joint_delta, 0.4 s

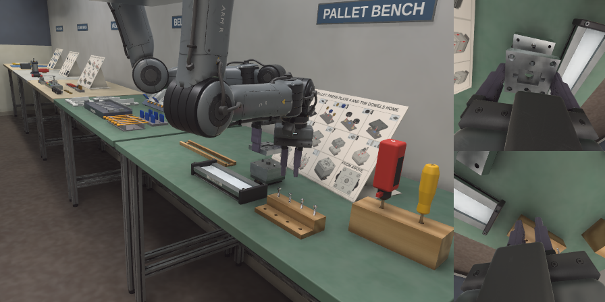R joints -12 2 -14 106 -10 -94 -21, 345 -145 95, 0 0 -100, 72 -70 -1, 22. L joints 6 -8 -21 87 -41 -97 -26, 404 12 116, 0 0 -100, -100 -2 0, 80. Torso joints 624. Base. Camera -308 -756 408, 56 77 -29, 81 -58 4

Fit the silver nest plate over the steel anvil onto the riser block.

R422478640560528517479500 L513502480475506515509490 B500500500
